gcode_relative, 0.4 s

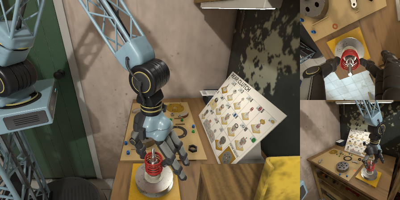R 488 -424 134, 1 0 -100, 64 -77 1, 53, tips 0 -40 176, 30 98 175, 0 37 178, -30 108 170. Camera 329 -831 570, 31 83 -46, 93 -37 -4

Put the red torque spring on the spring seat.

G91 G1 X0.4 Y-0.5 Z-9.6 A0.0 B0.0 C0.0 S38.9
